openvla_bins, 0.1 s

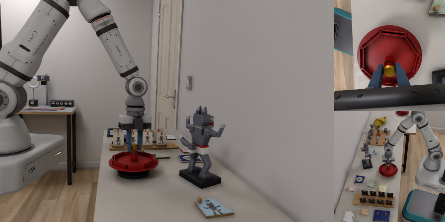R -120 134 863, -5 99 13, 90 -1 43, 27. Camera 351, 5 -99 -13

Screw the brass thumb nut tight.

128 128 128 126 174 135 32
